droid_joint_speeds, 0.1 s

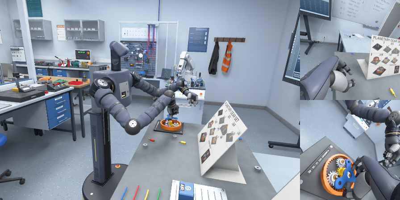R joints 55 14 -51 100 70 -84 -32, 475 54 81, 13 0 -99, -11 99 -1, 22, tips 17 21 107, 17 72 107, 6 45 63, -10 43 56, -22 42 50. L joints 36 49 -22 110 62 -59 65, 594 198 165, 17 -75 -64, -97 -22 0, 4, tips 15 -33 124, 15 -61 125, 7 -44 74, -10 -41 66, -22 -39 60. Torso joints 659. Base. Camera 771 -1105 562, -36 89 -28, 92 38 3

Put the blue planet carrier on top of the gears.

[-0.05, -0.14, -0.15, -0.13, -0.12, 0.12, -0.16, 0.93, 0.000, 0.000, 0.000, 0.000, 0.000, 0.000, 0.000, 0.000, 0.000, 0.000, 0.000, 0.000, 0.000, 0.000, 0.000, 0.00, 0.00, 0.00, 0.00, 0.01, 0.00, 0.00, 0.96, 0.000, 0.000, 0.000, 0.000, 0.000, 0.000, 0.000, 0.000, 0.000, 0.000, 0.000, 0.000, 0.000, 0.000, 0.000, 0.000, 0.000, 0.000, 0.00]
